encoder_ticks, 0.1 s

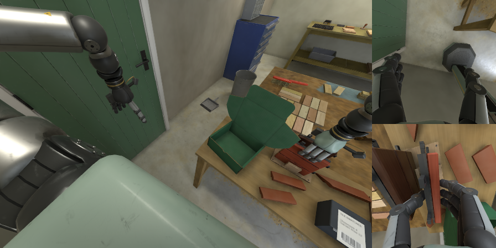R joints 109 35 -128 77 -67 21 -32, 624 -312 148, 1 1 -100, -96 28 -1, 25, tips 0 -23 146, 23 19 147, 0 19 147, -23 19 147. L joints 14 119 -11 131 -74 24 -142, 331 450 269, 0 0 -100, 0 -100 0, 126, tips 0 76 145, 23 -74 147, 0 -74 147, -23 -74 147. Torso joints 729. Base. Camera 119 40 671, 55 32 -77, 50 -86 0
3289,2444,597,2923,1291,2284,1683,25,0,-23,146,23,19,147,0,19,147,-23,19,147,2211,3407,1918,3538,1210,2324,430,126,0,76,145,23,-74,147,0,-74,147,-23,-74,147,729,0,0,2048

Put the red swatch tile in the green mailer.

3288,2444,596,2922,1292,2284,1683,8,0,-2,136,23,10,143,0,10,143,-23,10,143,2211,3407,1919,3537,1210,2324,429,126,0,76,145,23,-74,147,0,-74,147,-23,-74,147,729,0,0,2048
